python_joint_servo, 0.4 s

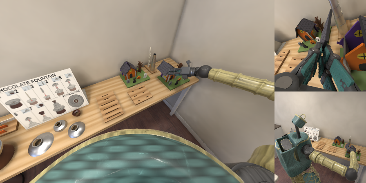R joints 90 74 73 110 148 22 -21, 752 -289 165, 49 77 -41, 38 -61 -70, 5. Torso joints 673. Base. Head -1 51. Camera 126 -2 696, 63 -1 -78, -2 -100 0
arm.servo_j([1.574, 1.292, 1.281, 1.916, 2.585, 0.379, -0.374])
arm.gripper.move(0.005)
torso.move(0.673)
base.move(0.000, 0.000, 0.000)
head.move(-0.016, 0.895)

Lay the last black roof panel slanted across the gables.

arm.servo_j([1.547, 1.299, 1.290, 1.862, 2.617, 0.395, -0.390])
arm.gripper.move(0.000)
